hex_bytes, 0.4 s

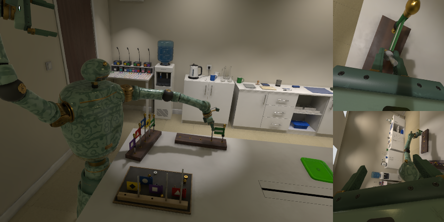R -451 6 874, 76 21 61, 19 84 -52, 110. L 391 753 1403, 42 91 -2, -2 -1 -100, 21. Base. Camera 901, 1 40 92, 100 -3 0

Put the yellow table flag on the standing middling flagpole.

8008008008008008000007FD7FB80A800800800AA9800800800
